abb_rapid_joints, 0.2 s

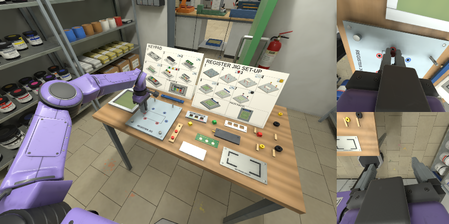R joints 152 4 -54 76 52 -101 -21, 432 -551 1198, 0 0 -100, 0 -100 0, 94. L joints 110 33 45 62 98 83 -108, 632 316 928, 0 0 -100, 98 -19 0, 14. Torso joints 753. Base. Head 16 45. Camera 128 22 1471, 68 19 -71, 27 -96 0
T_ROB_R: MoveAbsJ [151.8,3.8,-53.5,75.7,51.8,-101.5,-21.4], vmax, fine, tool0;
T_ROB_R: g_MoveTo 94.0;
T_ROB_L: MoveAbsJ [109.5,32.6,45.3,61.6,98.3,83.2,-108.3], vmax, fine, tool0;
T_ROB_L: g_MoveTo 13.9;
Set_torso [752.7];
Set_base [0.0,0.0,0.0];
Set_head [15.9,45.0];

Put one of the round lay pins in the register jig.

T_ROB_L: MoveAbsJ [108.6,32.5,45.5,61.3,98.4,82.4,-108.0], vmax, fine, tool0;
T_ROB_L: g_MoveTo 0.5;
Set_head [15.8,45.1];
